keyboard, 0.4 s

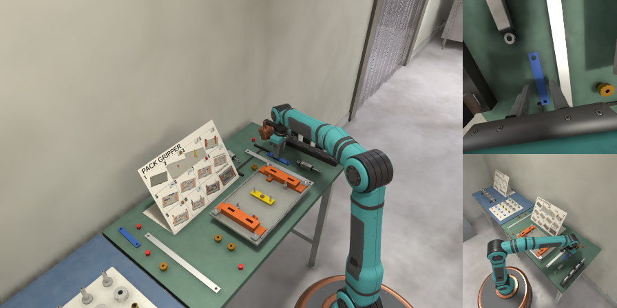R 210 1089 1336, 0 100 0, -65 0 -76, 37. Base. Camera 1130, -1 63 77, 100 2 0

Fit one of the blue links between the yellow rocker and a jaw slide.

> a1 f20
